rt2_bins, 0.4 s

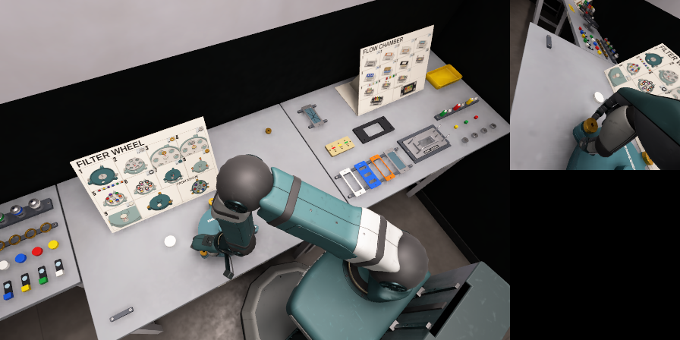R 413 230 902, 0 0 -100, 86 52 0, 23, tips 15 21 124, 15 73 125, 6 44 73. Base. Camera 178 338 1943, 31 -37 -88, -65 -75 9

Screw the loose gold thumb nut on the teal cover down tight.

0 120 109 128 128 128 121 195 128 128 128 128 127 128 128 129 129 128 128 128
